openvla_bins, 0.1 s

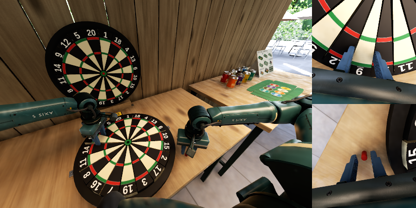R 140 212 463, 0 81 59, -99 -10 14, 29. L -265 163 498, -5 81 58, -9 58 -81, 42. Base. Camera 1273, 0 -81 -59

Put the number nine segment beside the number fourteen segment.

128 128 128 128 128 128 4 128 128 128 128 128 128 120 128 128 128
